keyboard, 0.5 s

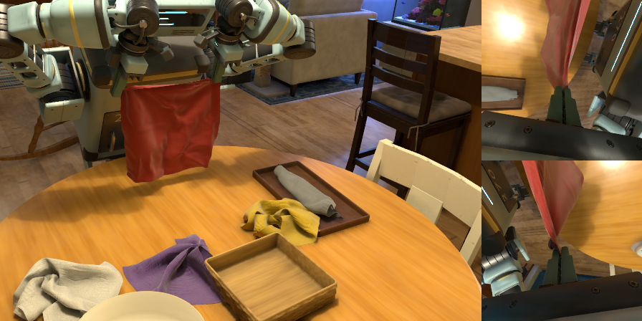R -281 399 1088, -38 91 18, 47 36 -80, 2. L -45 397 1229, -19 93 31, -47 -36 81, 2. Base. Camera 717, 2 47 88, 100 -5 0

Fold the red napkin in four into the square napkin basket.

R> a1 f1 w1 j1 z2 L> a1 f1 w2
